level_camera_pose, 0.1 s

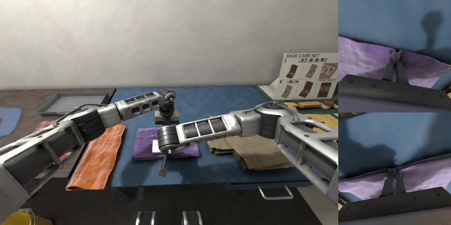R -6 487 233, -1 97 26, -100 0 -4, 8. L -9 487 341, 1 98 -18, 100 0 4, 9. Base. Head 0 45. Camera 1287, 0 71 71, 100 0 0
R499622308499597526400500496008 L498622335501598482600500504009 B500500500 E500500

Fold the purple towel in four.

R499622308499597526400500496004 L497622335501598483600500505005
